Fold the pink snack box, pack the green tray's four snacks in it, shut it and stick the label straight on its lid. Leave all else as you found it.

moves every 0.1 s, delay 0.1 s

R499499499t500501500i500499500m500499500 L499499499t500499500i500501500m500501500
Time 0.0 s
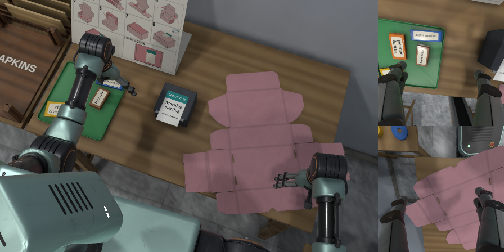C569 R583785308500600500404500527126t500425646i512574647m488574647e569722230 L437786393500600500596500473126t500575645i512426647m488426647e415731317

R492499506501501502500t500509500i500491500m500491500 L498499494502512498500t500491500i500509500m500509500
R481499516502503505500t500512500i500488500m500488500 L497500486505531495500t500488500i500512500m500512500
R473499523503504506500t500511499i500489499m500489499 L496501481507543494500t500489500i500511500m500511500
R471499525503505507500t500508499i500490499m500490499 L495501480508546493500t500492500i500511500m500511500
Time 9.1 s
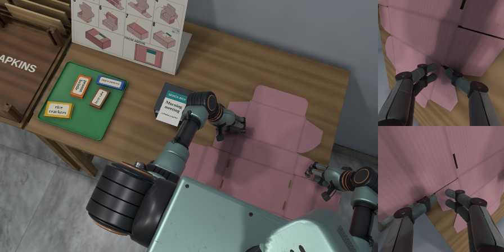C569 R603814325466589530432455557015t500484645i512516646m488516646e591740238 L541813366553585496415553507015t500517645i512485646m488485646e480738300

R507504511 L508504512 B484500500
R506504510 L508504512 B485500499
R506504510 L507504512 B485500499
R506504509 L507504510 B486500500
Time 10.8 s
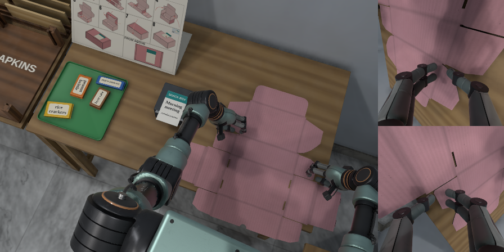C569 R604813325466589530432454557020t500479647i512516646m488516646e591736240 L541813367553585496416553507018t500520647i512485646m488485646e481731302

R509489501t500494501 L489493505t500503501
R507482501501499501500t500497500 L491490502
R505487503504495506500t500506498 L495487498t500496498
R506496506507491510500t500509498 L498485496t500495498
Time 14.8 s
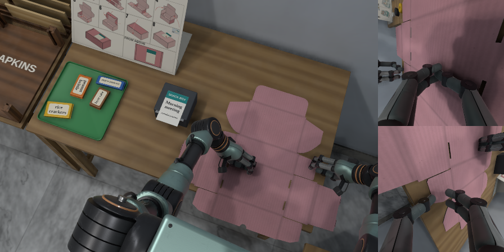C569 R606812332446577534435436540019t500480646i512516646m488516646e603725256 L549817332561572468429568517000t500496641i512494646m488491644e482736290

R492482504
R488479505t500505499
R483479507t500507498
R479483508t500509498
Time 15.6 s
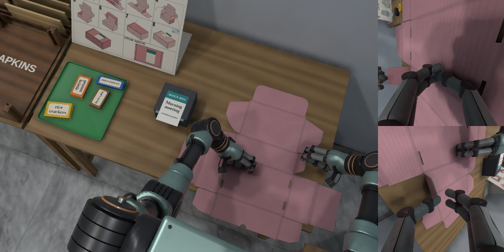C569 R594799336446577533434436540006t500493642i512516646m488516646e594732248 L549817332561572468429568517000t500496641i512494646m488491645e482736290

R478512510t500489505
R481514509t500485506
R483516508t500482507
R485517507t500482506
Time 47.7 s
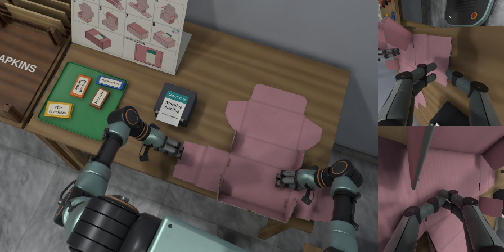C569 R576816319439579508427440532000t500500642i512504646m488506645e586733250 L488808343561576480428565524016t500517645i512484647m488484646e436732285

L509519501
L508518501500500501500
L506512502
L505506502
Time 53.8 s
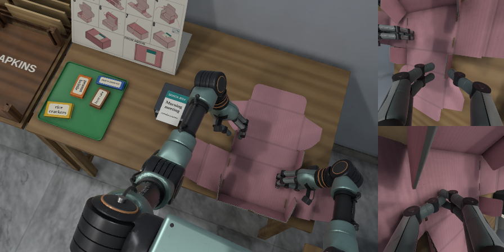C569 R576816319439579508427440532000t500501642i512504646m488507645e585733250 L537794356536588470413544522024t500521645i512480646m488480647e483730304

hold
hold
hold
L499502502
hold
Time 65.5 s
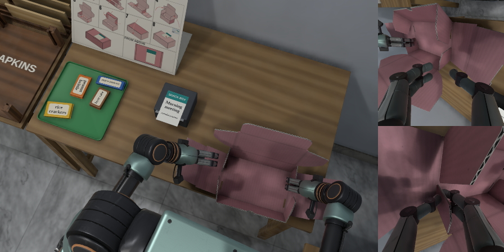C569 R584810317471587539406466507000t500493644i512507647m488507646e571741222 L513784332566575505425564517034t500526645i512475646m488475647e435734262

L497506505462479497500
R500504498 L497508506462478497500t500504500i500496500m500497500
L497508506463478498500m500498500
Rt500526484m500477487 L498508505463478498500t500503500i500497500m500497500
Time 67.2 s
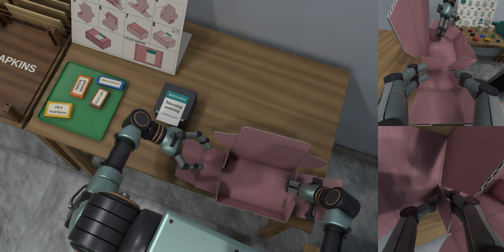C569 R584810317471586541406466506000t500493644i512507646m488507646e571741222 L511792336584547472468500405049t500534645i512467646m488467647e441735282

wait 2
Lt500502501i500498501m500498501
Lt500515502i500485502m500485502
Rt500525485i500473484 L501499499t500541498i500463499m500462499
Lt500556486i500443487m500443487
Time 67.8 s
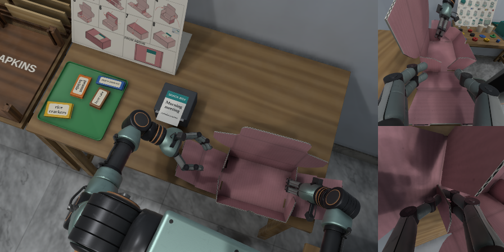C569 R584810317471586541406466506000t500493644i512507646m488507646e571741222 L511792336583547472468500405067t500543647i512459648m488459649e441735281

Lt500549480i500446480m500447480
Lt500530483i500465482m500466482
Lt500515490
hold
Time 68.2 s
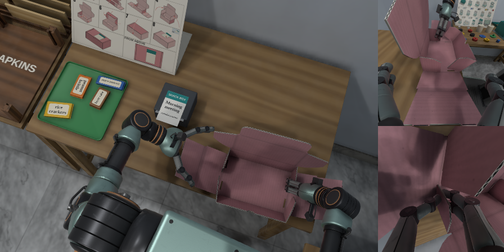C569 R584810317471586541406466506000t500493644i512507646m488507646e571741222 L511792335583547472468500405126t500595632i512401631m488401631e441735281

Lt500505495
hold
L504502497501499500500t500500499
L514513491503498499500
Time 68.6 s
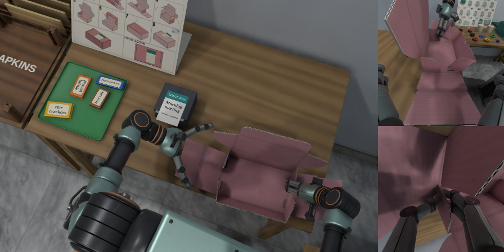C569 R584810317471586541406466506000t500493644i512507646m488507646e571741222 L511792335583547472468500405126t500602626i512398629m488398629e441735281

L524523484505498498500
L528526482506498498500
L528526483506498498500
L527523487504498499500
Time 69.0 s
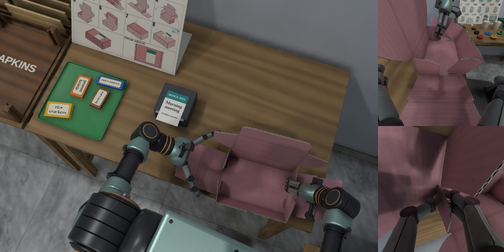C569 R584810317471586541406466506000t500493644i512507646m488507646e571741222 L520802329586547478471507404126t500602626i512398629m488398629e450739274

L526519492
L525516494
L521512495t500499500i500501500
Rt500525486m500476486 L511505498t500495504i500504503m500503503
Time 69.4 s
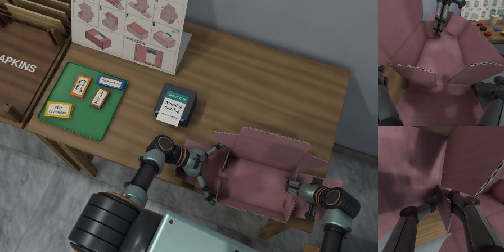C569 R584810317471586541406466506000t500493644i512507646m488507646e571741222 L530809326586546480472510404126t500602626i512398629m488398629e457740274

L503500500499500501500i500505503m500505503
L500498500498500501500i500502502m500503502
L500497500498500500500t500499501
L501497500498500500500t500497502i500503502m500502501
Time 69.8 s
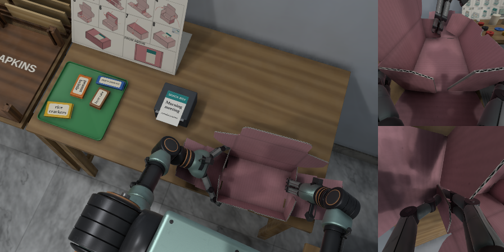C569 R584810317471586541406466506000t500493644i512507646m488507646e571741222 L533810326586547479472508404126t500598629i512402631m488402632e460740275

L501498501t500496503i500505503m500503502
L501498501499500501500t500495504m500503502
L500497500498500501500t500495504i500503502m500503502
L501496500497500501500t500494504i500504502m500504502
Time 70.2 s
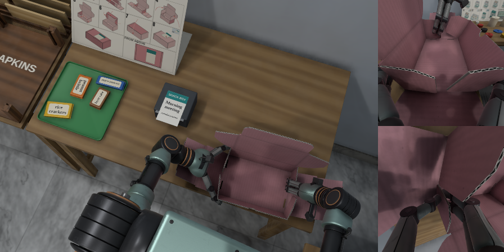C569 R584810317471586541406466506000t500493644i512507646m488507646e571741222 L533810326586547478472506404126t500596631i512405634m488404633e460740275

L501495500497500501500t500494504i500505503m500505503
L501495500497500501500t500493505i500506504m500505503
L501496500497500501500t500492505i500507503m500506503
R499504498 L501500500t500490506i500509504m500508503
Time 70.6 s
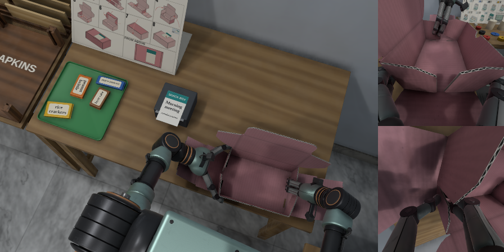C569 R585810317471586541406466506000t500493644i512507646m488507645e571741222 L533808326585547476472501404126t500590635i512410637m488410637e460740276

R499504496499502500500 L501502501499501500500t500490506i500509505m500508504
R498504491499506500500 L503502504500506500500m500506503
R498504486500509500500 L504500506500509500500t500493504i500507504m500505503
L504499503500506500500t500492504i500509504m500506503
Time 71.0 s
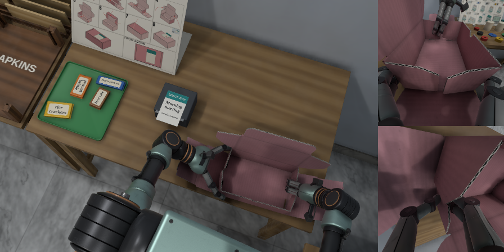C569 R584810316473587542406466510000t500493644i512507646m488507645e569741220 L533808327584547472469500405126t500582640i512416639m488418640e461740279

R498503493499502501500 L502499500t500491504i500510504m500507503
Lt500490505i500510505m500507504
Lt500490505m500508504
Lt500488505i500509505m500509504
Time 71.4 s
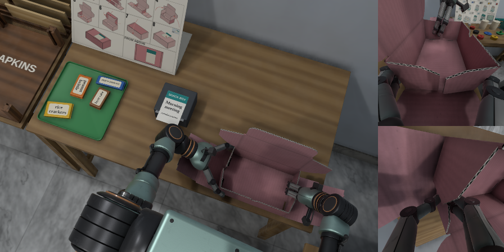C569 R584810314475586544407466515000t500493645i512507646m488507645e568741217 L533808328582547468464500407126t500581640i512419641m488421642e463739283

Ri500472483m500477487 Li500511505m500511504
Lt500492504i500507504m500507503
Lt500496503i500505503m500505503
Rt500520489i500478488m500483490 L501500498t500500501i500501501m500502501
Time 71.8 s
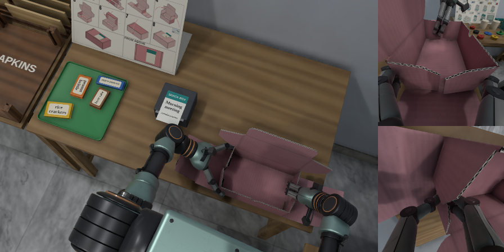C569 R584810314475587544407466515000t500493645i512507646m488507645e568741217 L533808328582547468464500407126t500581641i512419641m488422643e463739283

Rt500507497i500492497m500494497 L501501498t500501500i500501500m500500501
Rt500499500i500501500m500501500 L501502498i500499500m500498499
Rt500498500i500502500m500502500 L501503499t500499500m500497499
R498499497t500499500i500500499m500499500 L502502499t500499500i500499500m500498499
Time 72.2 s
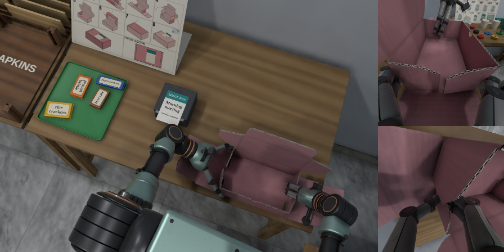C569 R584810314475586544407466515000t500492645i512508647m488508646e568741217 L533809328582547468464500407126t500585640i512417641m488419642e463739283

R498478495t500499500i500500499m500500499 L502502499i500501501m500497498
R500457491499500501500t500496500i500503500m500503500 L500502499t500501500
R514459483493501505500t500487500i500513499m500512500 L499502499i500503501
R530475476485501510500t500493500i500507499m500506501 L499502499i500502501
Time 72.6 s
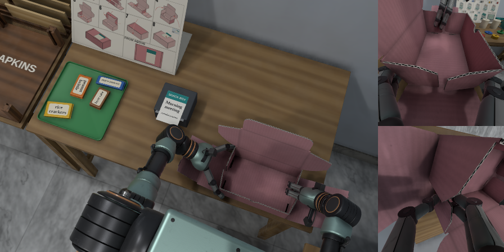C569 R584802312475587543408465516004t500489645i512511647m488509645e566741215 L534810328582547468464500407126t500586638i512413639m488417641e464739284

R545492474480501514500t500490500i500510500m500511501 Li500501500m500501500
R554501474479502514500t500496500i500504500m500505500 Lt500499500i500499500m500500501
R560503476485502511500t500494500i500506500m500507500 Lt500501499i500498499m500498499
R558501481494501506500
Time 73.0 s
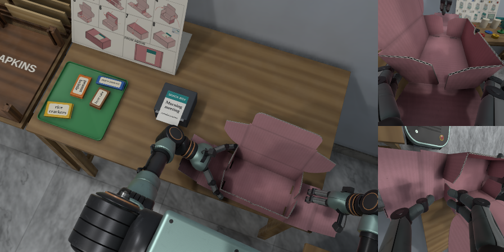C569 R603797300458589519416454529027t500477645i512522646m488521646e596738216 L534811328582547468464499407126t500588637i512411638m488416640e464739285

R557504483
R553510485500500501500t500504500i500496500m500496500 Lt500499500
R537526490501500503500i500496500
R519541495502500505500i500496500 Li500503502
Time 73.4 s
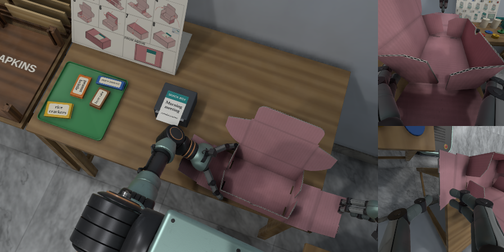C569 R624799293455587517418452531032t500475645i512524646m488523646e610733216 L534811328582547468464500407126t500590636i512409637m488414639e464739284

R506536497t500504499i500497499m500497499 Lt500498501
R501515499t500500501i500500501m500500501 Li500504502
R499502499500500499500t500504499i500497499m500497499
Rt500499501i500500501m500500501 L499499498t500497502
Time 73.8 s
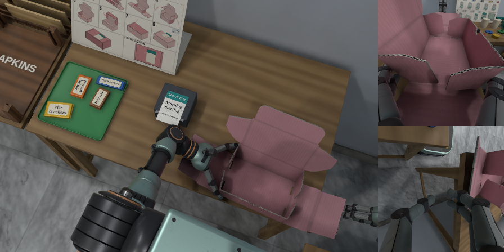C569 R629812292450585518421447530023t500480645i512520646m488519646e612732223 L534811328582547468464499407126t500590636i512409637m488414639e464739284

Rt500500501i500499500
R499499499t500499501 Li500504502
hold
hold
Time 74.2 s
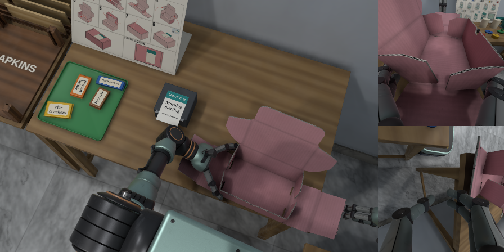C569 R629812292450585518421447530022t500480646i512519646m488519647e612732223 L534811328582547468464499407126t500589636i512410637m488414639e464739284

L499499500i500504502
Lt500497502
hold
hold
R501491497500502499500t500497499i500503500m500503499
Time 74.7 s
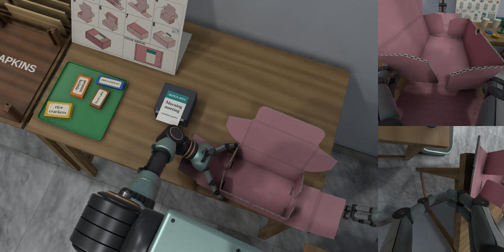C569 R629812292450585518421447530022t500480646i512519646m488519647e612732223 L534811328582547468464499407126t500589636i512411637m488414639e464739285

R502481495499504497500
R500473494499505497500t500495500i500504500m500505500 L499498499i500503503
R494468496499505497500t500499500i500501500m500502500
R483461502499503497500 Lt500497501
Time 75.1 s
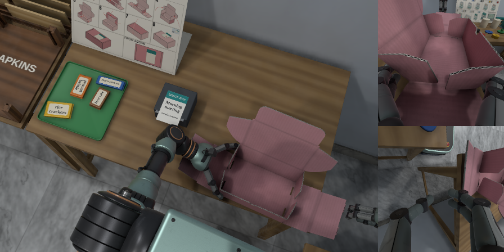C569 R629805290454587520420450534028t500477645i512522647m488522646e612732216 L534811328582547468464499407126t500589637i512411637m488414639e464739285

R469459509499501497500t500503500i500497500m500497500
R456469515499500498500t500506498i500495499m500495499 Li500505502
R449482520499499499500t500502500i500498500m500498500
R445491524500498498500t500507498i500495499m500495499
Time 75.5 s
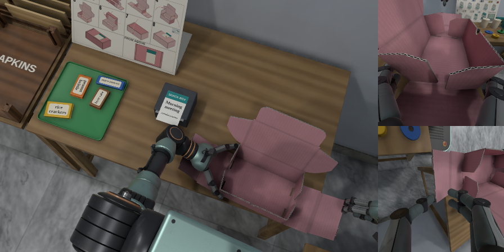C569 R615790295459589519419455537023t500480644i512519646m488520646e603736213 L534811328582547468464499407126t500588637i512411638m488414639e464739285

R445498525501496497500t500499501i500501501m500501501
R448509525503493496500t500498501 Lt500501500i500506503m500501501
R455518525504491495500m500502501 Lt500498501i500508504m500504502
R470525518503493496500i500501500 Lt500494504i500510505m500508504
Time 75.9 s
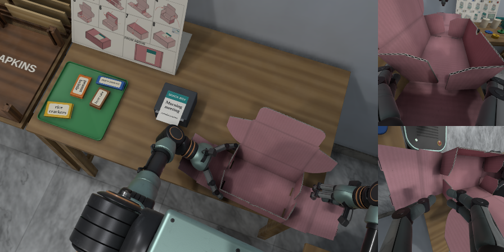C569 R593791306462591519414458530023t500480645i512519647m488520647e580741224 L534811328582547468464499407126t500589636i512412638m488415640e464739285

R486529510502496498500 Li500507504m500506503
R496530504
R499528502t500504500i500495500m500495500 Lt500497502
R500517500t500505500 Lt500499501i500503502m500500501
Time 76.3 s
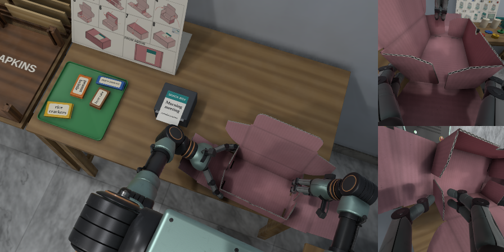C569 R587802311463591519412460524024t500479645i512520647m488520647e577740227 L534811328582547468464500407126t500586638i512415640m488420642e464739284

Rt500505500i500495500m500494500 Lt500501500i500502502m500499500
Rt500505500i500494500m500494500 Li500502501m500498499
Rt500505500i500494500m500494500 Lt500500499
Rt500505500i500494500m500494500 Li500503501m500498499
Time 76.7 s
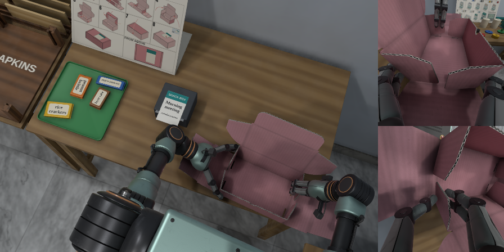C569 R587807311463591519412460524011t500486645i512513647m488513647e577740228 L534811328582547468464500407126t500589637i512414639m488419642e464739284

Rt500505500i500494500m500494500 Li500502501
Rt500505500i500494500m500494500 Lt500500501
Rt500503500m500498499 Lt500500501
Rt500511494i500491495m500490495
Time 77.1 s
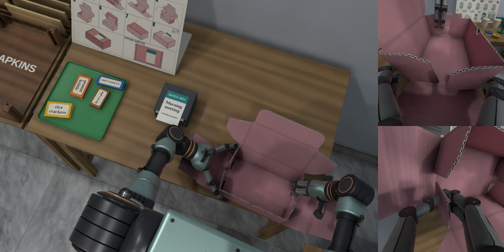C569 R587806311464591519412460524001t500490646i512508648m488508648e577740228 L534811328582547468464500407126t500590636i512413639m488417642e464739284

Rt500522487i500483490m500482490 Lm500499499
Rt500530480i500477486m500475486
Rt500528481
Ri500477487
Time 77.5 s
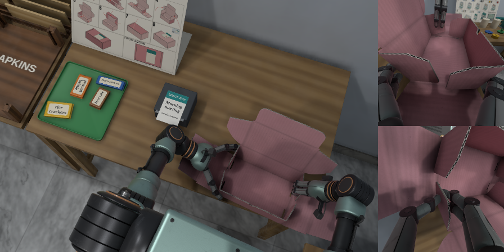C569 R588807311464591519412460525000t500493644i512506646m488507646e577740228 L534811328582547468464499407126t500591636i512413639m488417641e464739285

Rt500527483
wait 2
R499499498
hold
Lt500498501
R500499499
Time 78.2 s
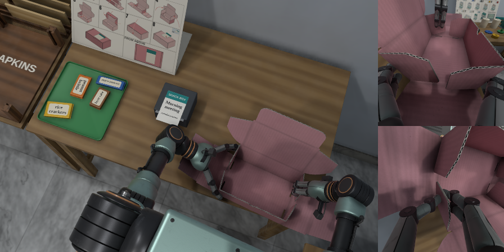C569 R587807311464591519412460525000t500493644i512506646m488507646e577740228 L534811328582547467463500407126t500591636i512413639m488417641e464739285

R498500499502500499500
R496503497506500497500
R493505496509500496500 L501498498500501500500t500499500i500501501
R493506496510500496500 L502497496t500501500i500499500
R494506496510500496500i500475486 L503496496500502500500t500502498i500497498m500498499
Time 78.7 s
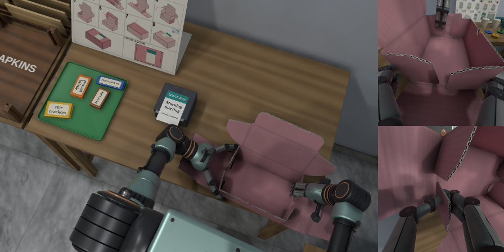C569 R586808310467591525410461522000t500493644i512507646m488506646e574741224 L534811328582547467463499407126t500590636i512414639m488417641e464739285

R495507496510499496500 L504495496500502500500t500503498i500496497m500497498
R496508495510499496500 L504495496500502500500t500500499i500499499m500498499
R497508495510500496500 L503495495500502500500t500501499i500498498m500498498
R498507496507500497500 L503496496500502500500t500506494i500492494m500490493
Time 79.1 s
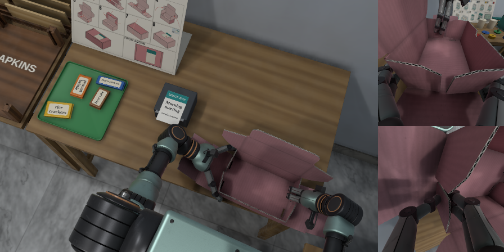C569 R585810309473588540408465516000t500493644i512507647m488506646e568741214 L535809326581547464460500408126t500594633i512411637m488414639e465739284

R498507496 Lt500507494i500492495
R498506497500499499500 Lt500506494m500492495
Li500498499
Lm500498499
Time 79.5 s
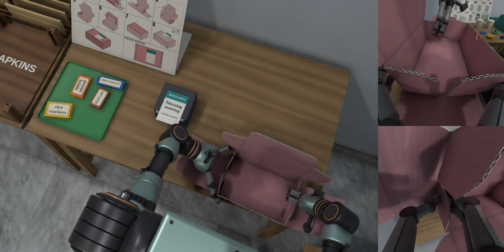C569 R584810309476586545407466514000t500493644i512507646m488506646e567741213 L536808325580547463458500409126t500600627i512403632m488405633e466739284

Lt500501500
Lt500500501i500501500
L499499499t500496504i500504501m500503501
L498499498i500503501
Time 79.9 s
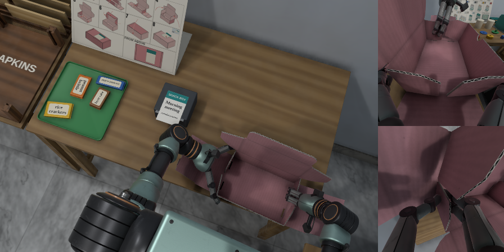C569 R584810309476586545407466514000t500493644i512507646m488506646e567741213 L535808325580547463458500409126t500601627i512405633m488404633e465739283

L498500498t500499500i500501500m500501500
L499500498501500500500t500497502i500501501m500501501
L499499498m500501501
Rt500526484i500474485 Lt500494504i500505503m500505503
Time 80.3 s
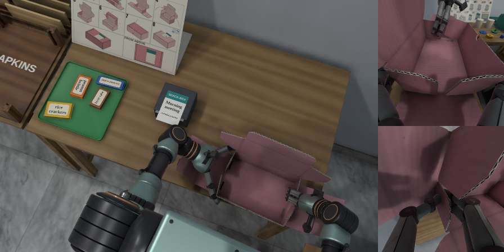C569 R584810309476586545407466514000t500493644i512507647m488506646e567741213 L535808325580547463458500409126t500598629i512408634m488408635e465739282

Lt500495504i500505503m500505503
Lt500495504i500505503m500505503
hold
L501500500t500496503i500504503m500503502
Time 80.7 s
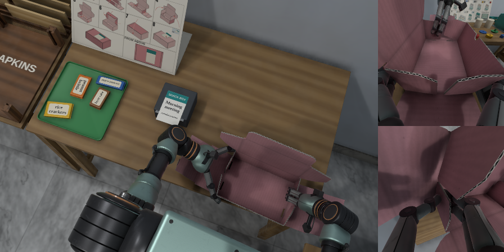C569 R584810309476586545407467514000t500493644i512507646m488506646e567741213 L534808325580547463458500409126t500594632i512411637m488413638e464739282

Lt500496503i500504503m500503502
L501499500i500505503
L501500500m500502501
L501502499
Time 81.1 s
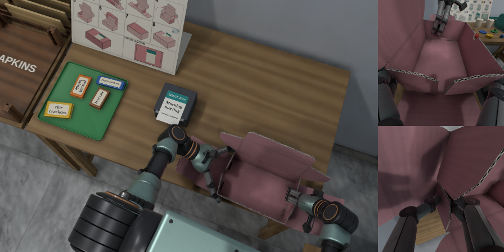C569 R584810309476586545407467514000t500493644i512507646m488506646e567741213 L534808325580547463458500409126t500592634i512413638m488416639e465739283

R499506499 L501503500
R499506504499498500500 L500501503500499500500
R498506508499497500500 L499500505500498501500
R498506512500497500500t500525485i500473484 L498501507500497501500
